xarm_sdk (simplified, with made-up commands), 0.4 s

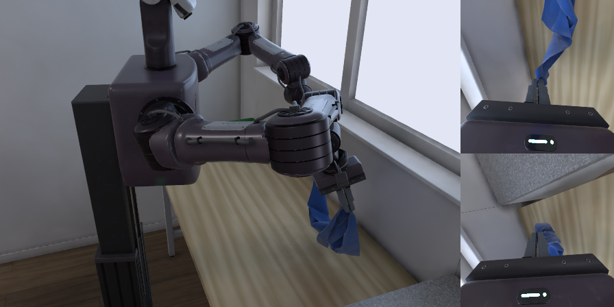R 504 -144 324, 37 0 -93, -93 -1 -37, 3. L 504 145 326, 37 0 -93, -93 -1 -37, 2. Base. Camera 166 -949 892, 5 89 -45, 100 -6 -1
right.set_servo_cartesian([504.4, -144.2, 323.5, -158.0, -0.1, -89.2])
right.set_gripper_position(20)
left.set_servo_cartesian([503.8, 144.8, 325.5, -158.3, -0.4, -89.6])
left.set_gripper_position(16)
base.move(0.0, 0.0, 0.0)

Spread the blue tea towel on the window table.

right.set_servo_cartesian([504.5, -144.0, 360.6, -158.0, -0.1, -89.2])
right.set_gripper_position(32)
left.set_servo_cartesian([504.0, 145.2, 362.0, -158.3, -0.4, -89.6])
left.set_gripper_position(4)
base.move(0.0, 0.1, 0.0)
